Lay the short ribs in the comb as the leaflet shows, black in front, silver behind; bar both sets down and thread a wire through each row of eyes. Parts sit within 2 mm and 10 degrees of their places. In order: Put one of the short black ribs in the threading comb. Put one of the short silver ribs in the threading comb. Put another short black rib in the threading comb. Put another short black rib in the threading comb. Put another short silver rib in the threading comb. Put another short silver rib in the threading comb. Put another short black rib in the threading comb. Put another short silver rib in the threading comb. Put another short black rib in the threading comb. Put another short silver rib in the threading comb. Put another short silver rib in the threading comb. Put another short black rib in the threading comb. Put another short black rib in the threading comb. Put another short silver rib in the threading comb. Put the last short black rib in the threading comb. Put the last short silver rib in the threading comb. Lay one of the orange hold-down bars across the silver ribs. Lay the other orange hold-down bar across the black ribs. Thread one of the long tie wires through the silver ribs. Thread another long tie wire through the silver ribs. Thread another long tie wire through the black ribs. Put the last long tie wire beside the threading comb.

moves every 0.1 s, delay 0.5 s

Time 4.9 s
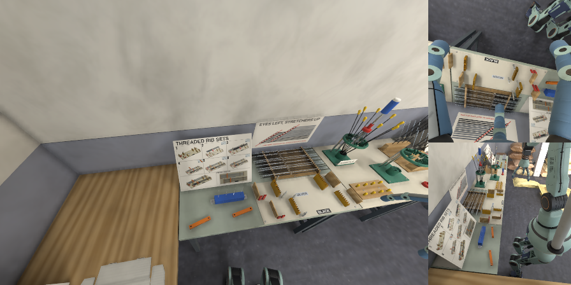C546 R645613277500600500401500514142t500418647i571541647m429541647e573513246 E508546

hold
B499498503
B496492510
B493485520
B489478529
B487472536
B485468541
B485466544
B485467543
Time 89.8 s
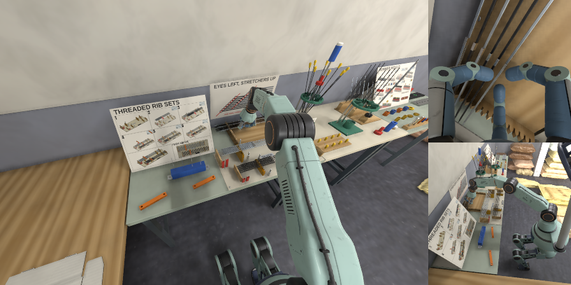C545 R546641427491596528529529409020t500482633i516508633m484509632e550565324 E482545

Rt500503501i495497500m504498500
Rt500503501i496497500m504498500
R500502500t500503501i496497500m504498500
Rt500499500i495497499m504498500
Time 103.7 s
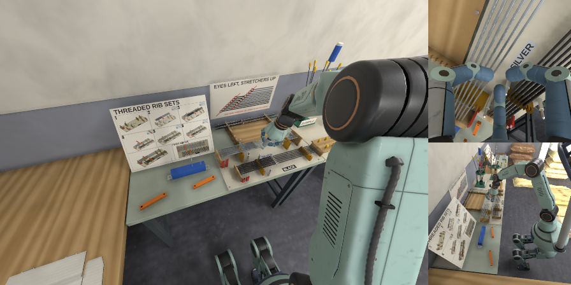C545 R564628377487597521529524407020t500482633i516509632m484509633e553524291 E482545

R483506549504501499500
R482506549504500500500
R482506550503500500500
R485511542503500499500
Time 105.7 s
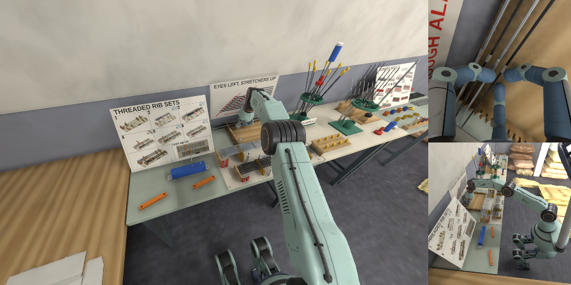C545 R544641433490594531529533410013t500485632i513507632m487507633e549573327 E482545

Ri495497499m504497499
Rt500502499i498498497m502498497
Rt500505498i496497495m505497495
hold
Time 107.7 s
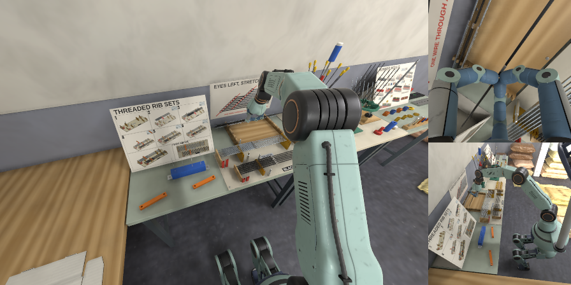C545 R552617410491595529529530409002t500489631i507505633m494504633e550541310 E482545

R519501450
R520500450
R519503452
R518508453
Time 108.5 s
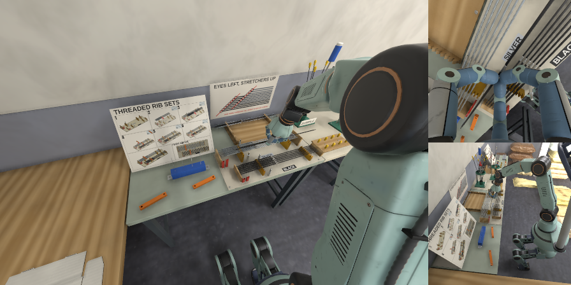C545 R567617367493597523530524408002t500489631i507504633m494504633e550518280 E482545

R501502498
hold
hold
R499507501
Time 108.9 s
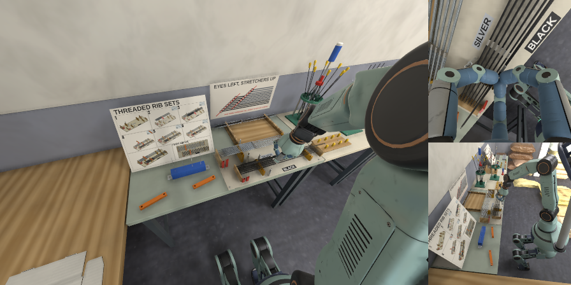C545 R573626351493597522530523407002t500489631i507504633m494504633e550514272 E482545

R499518501
R500523501499500501500
R500519500499500502500
R501515499499500504500
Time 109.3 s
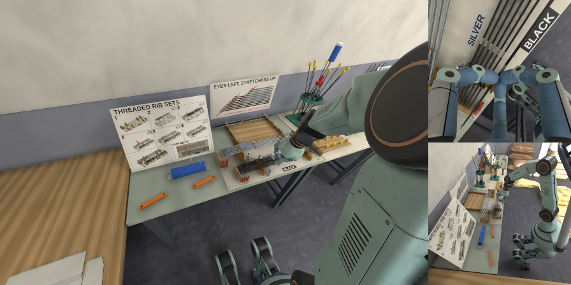C545 R573628350493597522530523407002t500489631i507504633m494504633e550514273 E482545

R501512498499500506500
R501508499499500505500
hold
R500501500
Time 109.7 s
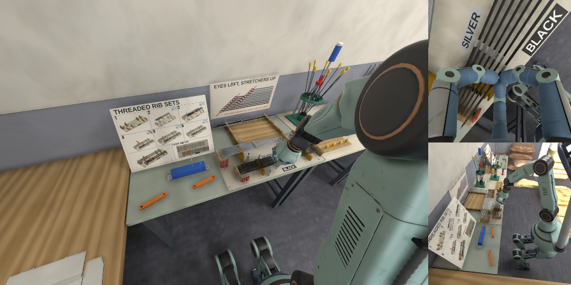C545 R573635350492598521530522407002t500489631i507504633m494504633e551516277 E482545

hold
hold
Rt500501499i497498497m503498497
Rt500498500i502501499m498501498
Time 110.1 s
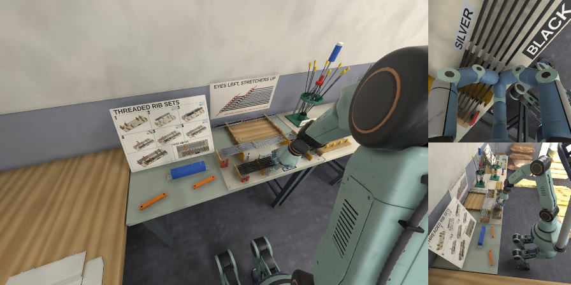C545 R573639350486597520528523407002t500489631i507504632m494504633e554518281 E482545

Rt500494501i507504500m492504500
Rt500493502i508505501m491505501
Rt500494502i508505502m491505501
Rt500498501i504502501m496502501
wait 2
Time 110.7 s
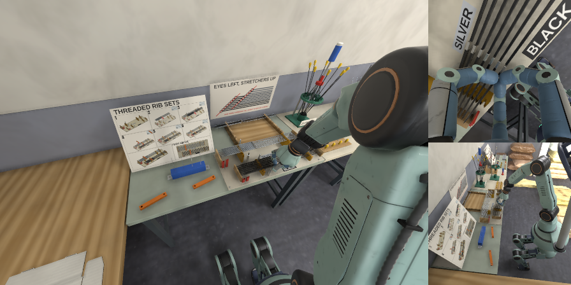C545 R573639350486597520528523407002t500489631i507504632m494504632e554518282 E482545

R501493497
R502483492
R500473498501498499500
R496467512501496498500
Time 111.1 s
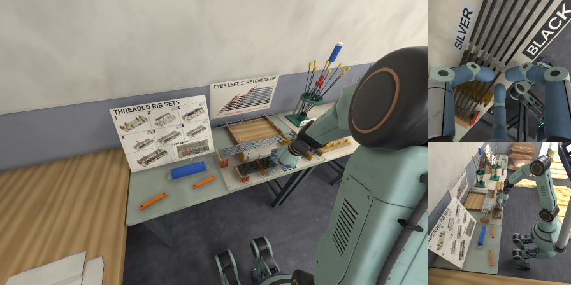C545 R573639350486597520528523407020t500482633i515509633m485509633e554518282 E482545

R491471524505486494500
R488482530510472489500
R487489533514463487500
R487491534515461486500
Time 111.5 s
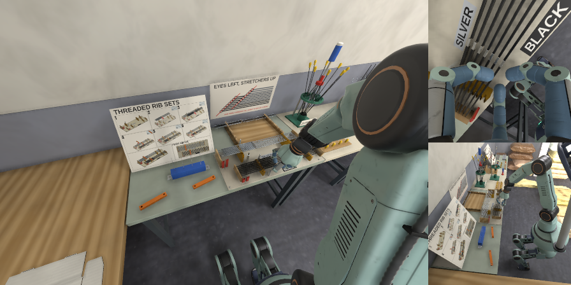C545 R573636348486597520528523407020t500483633i516509633m485509633e553517279 E482545

R488491534515461485500
R487492534515461485500
R487492534516461485500
R488492534516460485500
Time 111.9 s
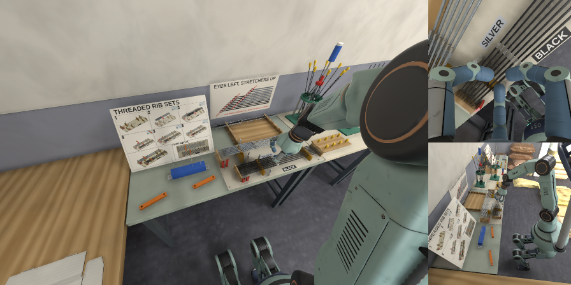C545 R570624357490596525551526418020t500483633i516509633m485509633e550515275 E482545

R488494535515461485500
R488497535514462484500
R487501535513462481500
R487506535512463478500
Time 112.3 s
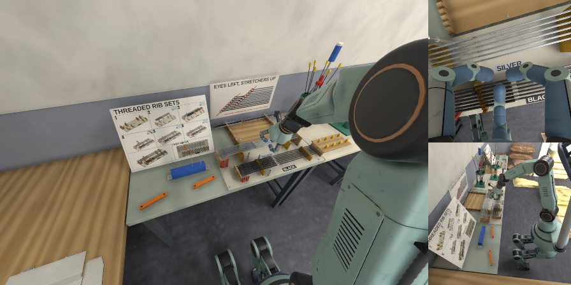C545 R565620372492591540591523467020t500483633i516509633m485509633e550516277 E482545

R487509536511464477500
R486510536511465476500
R487511536511464475500
R487511536511464476500
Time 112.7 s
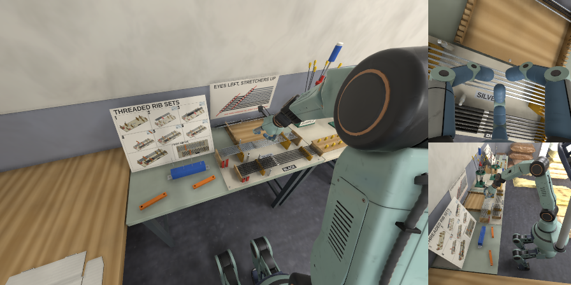C545 R560618387485584552596500527020t500483633i516509633m485509633e550519283 E482545

R487511537511464476500
R486511536512465476500
R487516535510470479500
R487523535507478485500
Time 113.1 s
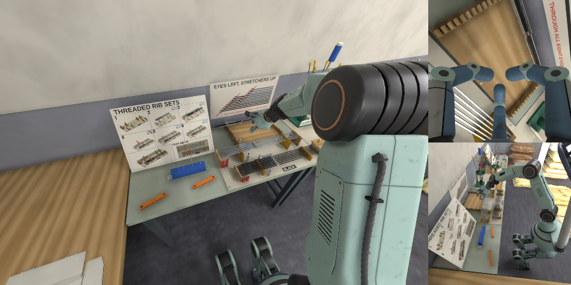C545 R554621403484581557563464569020t500483633i516509633m485509633e551526294 E482545

R488528532504488492500
R491530527
R494522518501499499500
R497510508501500500500
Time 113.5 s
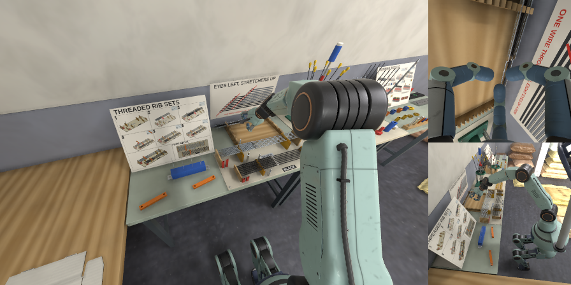C545 R548625419482578560502439579020t500483633i516509633m485509633e551536305 E482545

hold
hold
Rt500502500i499499500m502499500
R500502502t500503499i497499499m503498499
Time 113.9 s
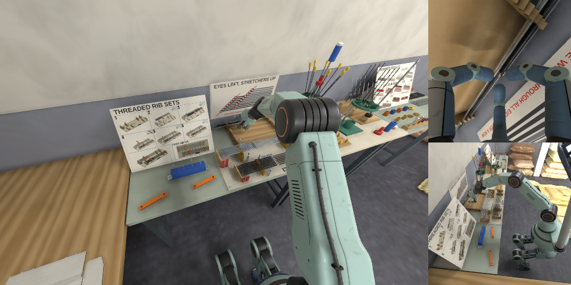C545 R543636433480577561476436573020t500483633i516509633m485509633e550551317 E482545

R500504505t500504498i495497497m505497497
R499506506t500501499i498499499m502499499
R499505506t500499501i500500501m500500501
Rt500499501m498501502
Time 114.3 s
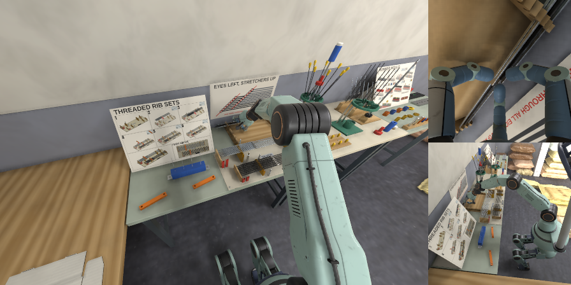C545 R543639435480577561476436573020t500483633i516509633m485509633e550554319 E482545

hold
hold
Rt500505500i496497500m504497500
hold
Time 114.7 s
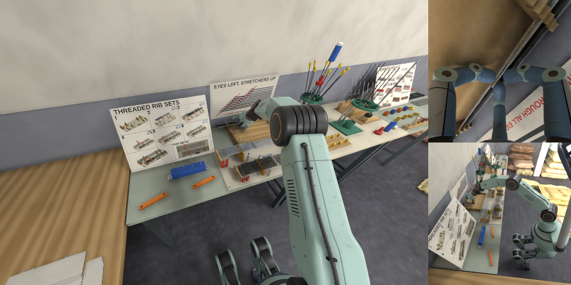C545 R542640437480577561476436573012t500486632i512507631m488507631e550556320 E482545

Rt500505500
Rt500499500i496497500m505497500
Rt500499499i496497499m505496499
Ri496496499
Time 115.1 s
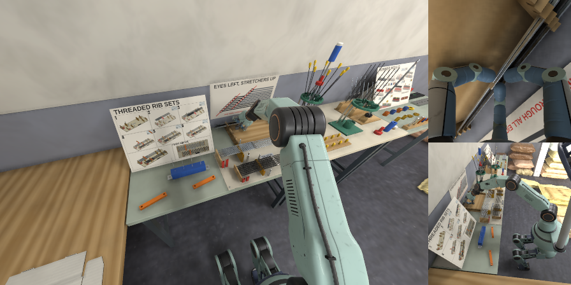C545 R542641437480577561476436573014t500485632i513508632m487508633e550557321 E482545

Ri495496499m505496499
hold
Rt500503498i498498497m503497497
Rt500505497i496496495m505496495
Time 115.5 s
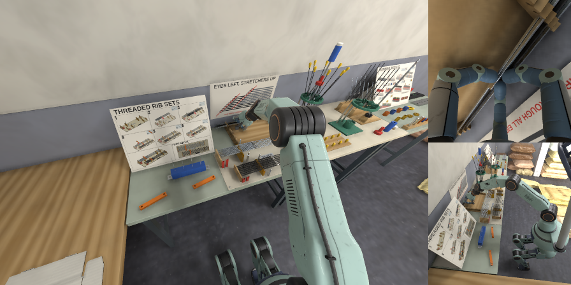C545 R542641438480577561476436573007t500488633i510507633m490507633e550557321 E482545

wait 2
Ri496496497
R500500500
R500498500
R501496500
R501495499
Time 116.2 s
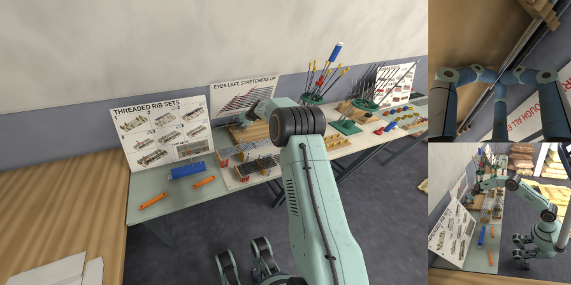C545 R542641438480576561476436573003t500488633i507505632m494505633e550557321 E482545

R501494498
R501494497
R501493496
R502491495
R504486490
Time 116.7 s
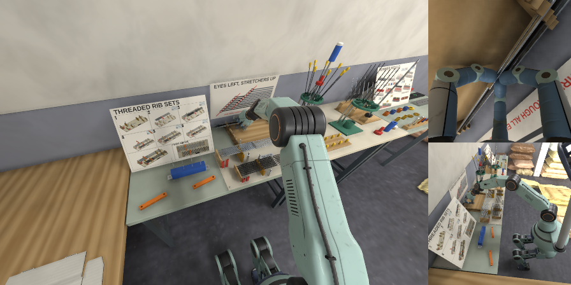C545 R543640438480577561476436573003t500487633i507504632m494504632e550557320 E482545

R506482484
R507478475499500500500
R507476470498500500500
R507478465497500499500t500499502i500501501m501499500
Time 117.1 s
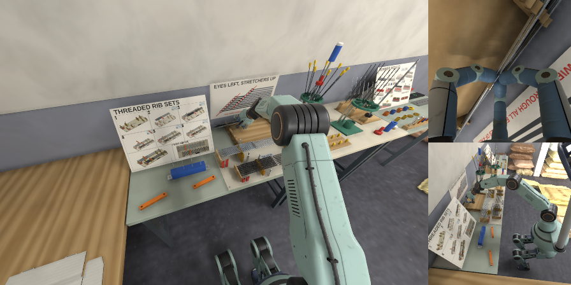C545 R543637436480577561476436573002t500487634i507504632m495504632e550554319 E482545

R504487475t500503502i497499501m502499500
R501496491
Rt500505500
Rt500501499i497499498m503498498
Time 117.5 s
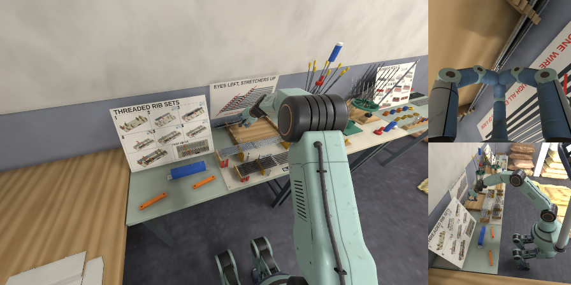C545 R545629428480577561476436573000t500491631i507503631m494503632e550546314 E482545

Rt500503498i495498497m506497496
R499502503
R498509513501499500500t500500499i499500498m502499497
R497515521502498500500t500495499i504503498m496502498
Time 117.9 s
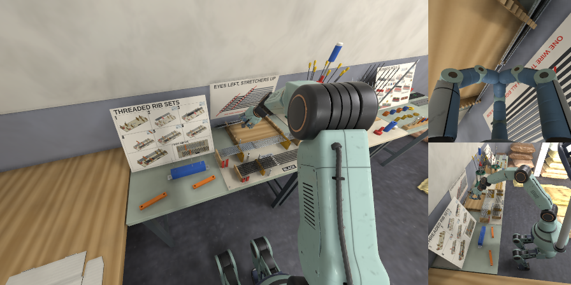C545 R547625420481578560476437574000t500491633i507503634m493504634e550537306 E482545

R496518525502498500500t500493500i507504499m493504499
R495518524501498500500t500494500
R495518522501498500500
R496517518m498501500
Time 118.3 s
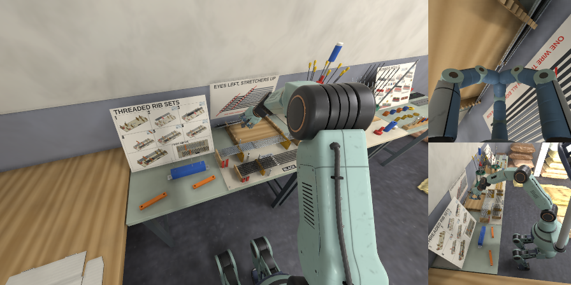C545 R546625421481578559476438574000t500492633i506503634m494504634e550537307 E482545

R496514514
R497511510
R497509507
R498506505
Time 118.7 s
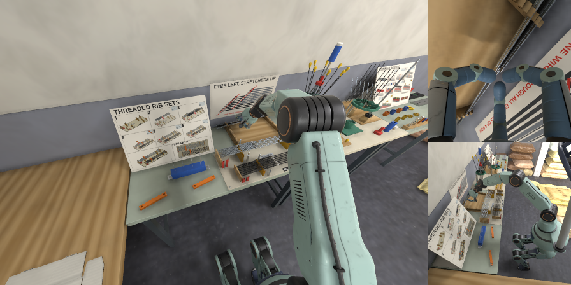C545 R544633432479577560473437573012t500485633i512507632m488507633e551547315 E482545

R499503503
hold
hold
Rt500505500i496498500m505497500
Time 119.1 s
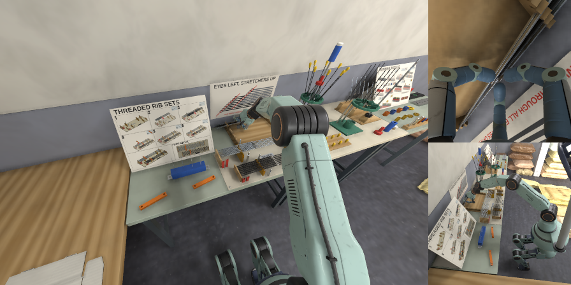C545 R543639437479577560473436572014t500485633i513507633m487508633e551556320 E482545

hold
Rt500505500i496498500
Rt500505500i495497500m505497500
Rt500499500m505497500
Rt500499499i495497499
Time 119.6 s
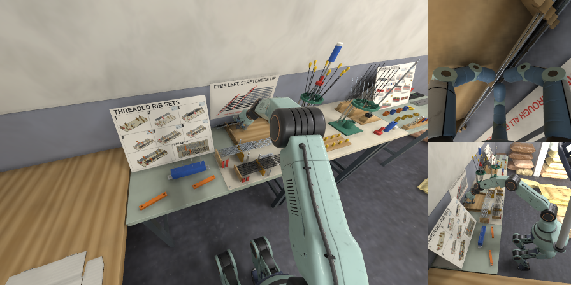C545 R543640438479577560473436572014t500485633i513507633m487508633e551558321 E482545

Rt500502498i498498498m502498498
Rt500505498i496497496m503497496
Rt500506498i495497496m504497496
hold
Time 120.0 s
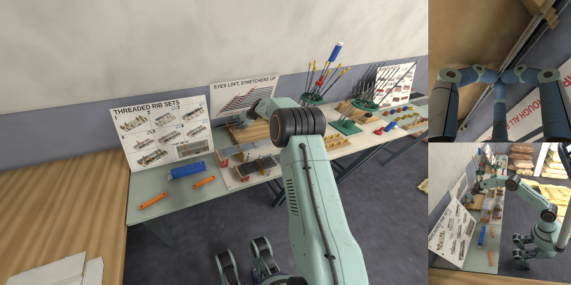C545 R543640438479577560473436572005t500489634i509506634m492506634e551558321 E482545

hold
R499499500
R499497500
R500496500
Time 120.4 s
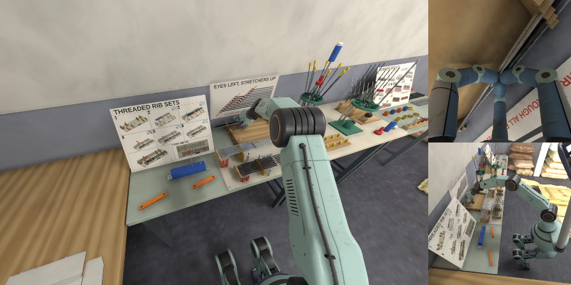C545 R543640438479577561473436572002t500490633i507505633m494505633e551558321 E482545

R500496500
hold
hold
R500498499500502500500
R501497498500503500500
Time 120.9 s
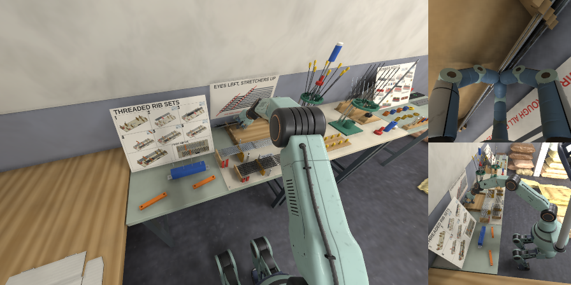C545 R543639438479577560473436572002t500490633i507505633m494505633e550557321 E482545

R501496498499502500500
R501497499497501499500
R500497500496501499500
R500497500497500499500
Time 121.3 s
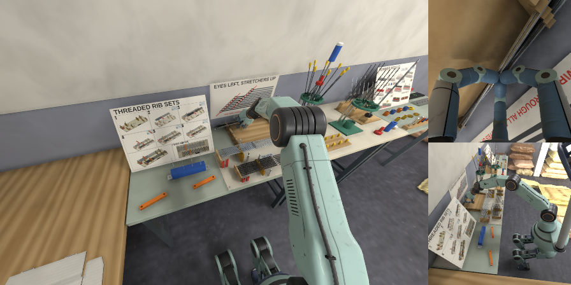C545 R543639438479577561473436572002t500490633i507505634m494505633e550557321 E482545

hold
hold
hold
R500495498
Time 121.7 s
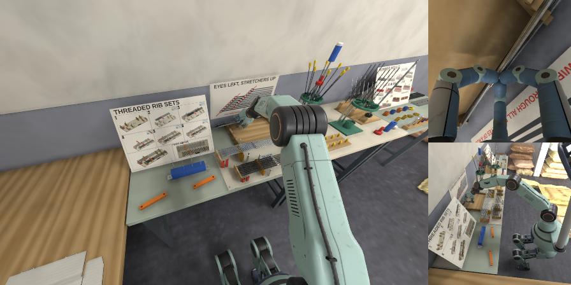C545 R543637438482578560474437574002t500490633i507505633m494505633e550556320 E482545

R502490495
R504484488
R506480482
R506478474499500500500
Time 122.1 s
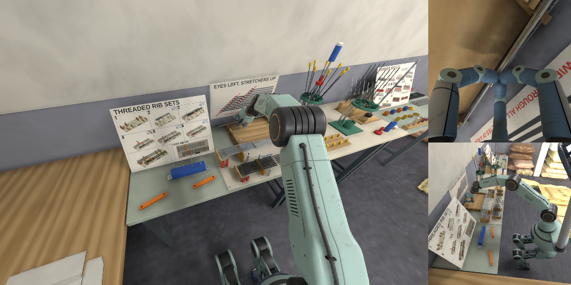C545 R543637438482580558474440575002t500490633i507505633m494505633e550556320 E482545

R507480467
R507480461498500500500
R507481457497500500500
R505483455497500499500
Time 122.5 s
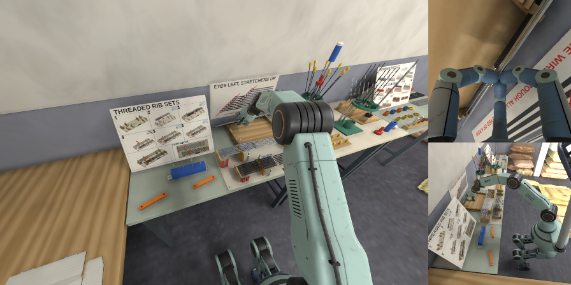C545 R544632434482580558474439575002t500490633i507505633m494505633e550552318 E482545

R503485455496500499500
R498490454494500499500
R493495454492500499500
R493499455493500498500
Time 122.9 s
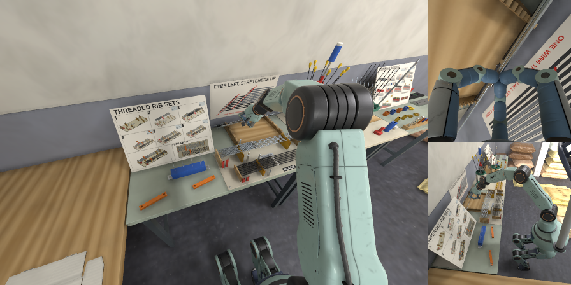C545 R547623419482580557474440576002t500490633i507505633m494505633e550538307 E482545

R497502455494500498500
R504504457496500499500
R509504463
R507503478
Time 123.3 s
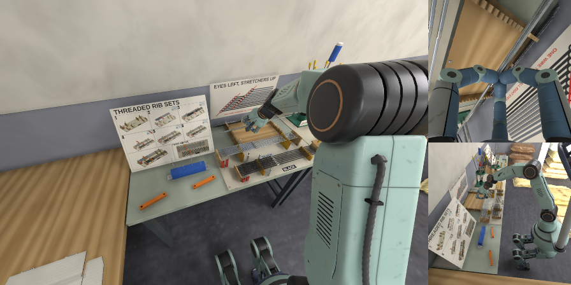C545 R547617399484584552473445579002t500490633i507505633m494505633e549525292 E482545

hold
R500501500499500500500
hold
R501501499
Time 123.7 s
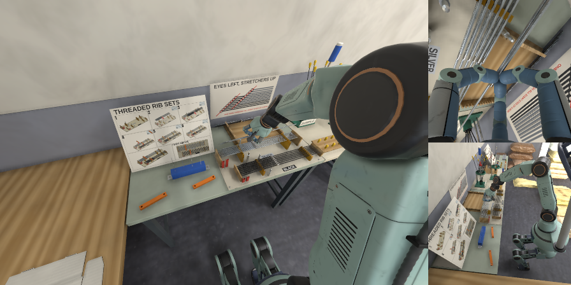C545 R547618380485587547473451583002t500490633i507505633m494505633e547517280 E482545

R503509493499501501500
R505517487499502501500
R505519488500502501500
R503518492500502501500
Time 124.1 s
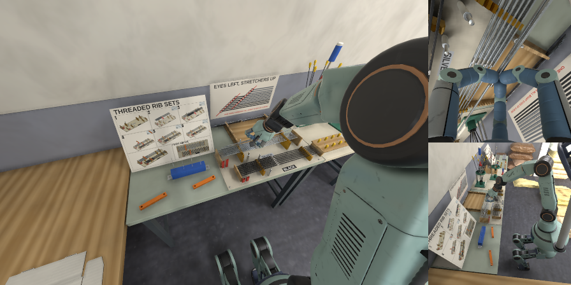C545 R548619376485587546473451583002t500490633i507505633m494505633e547516276 E482545

R502511496
R501504499
R500500500
hold
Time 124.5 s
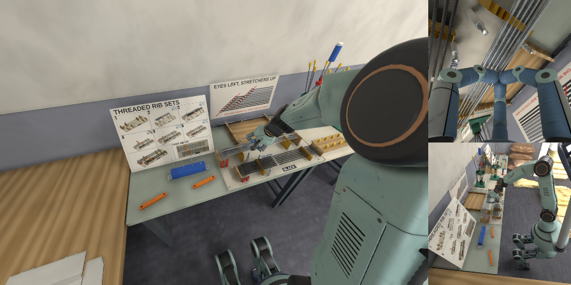C545 R550624373485588546475452584002t500490633i507505633m494505633e547516276 E482545

R500501500
R500505500
R500510500
R500511500500500499500
R500509500
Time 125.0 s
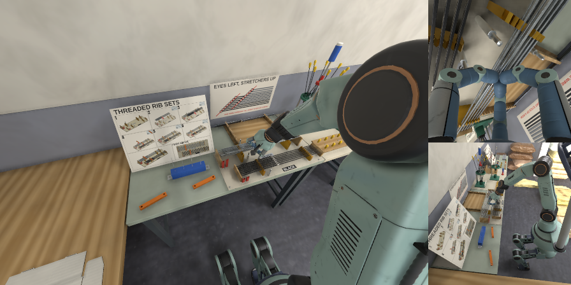C545 R550628371485587546476452584002t500490633i507505633m494505633e548516278 E482545

R500506500
hold
hold
hold
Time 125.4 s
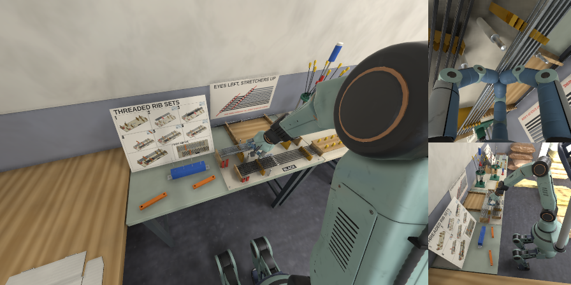C545 R550630371485588546476452584002t500490633i507504633m494505633e548517279 E482545

Rt500504497i496497496
Rt500499498i501500498m499500498
Rt500494499i506503499m493503499
R499500500t500493500i508505500m491504500
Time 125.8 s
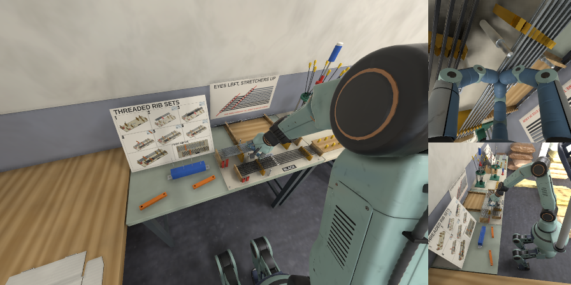C545 R550632371486588546476452584002t500490633i507504633m494505633e548518281 E482545

Rt500493501i507504501
hold
Rt500499500
hold
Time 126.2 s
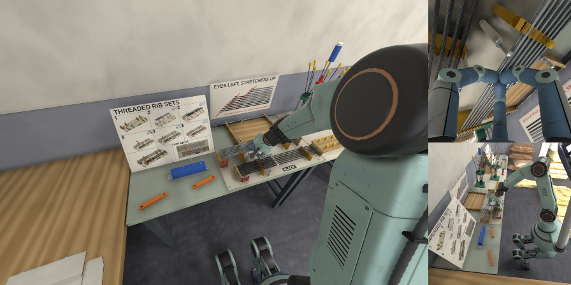C545 R550632371486588546476452584002t500489632i507504632m493505632e548518281 E482545

hold
hold
R501497498
R502491495
R502490495
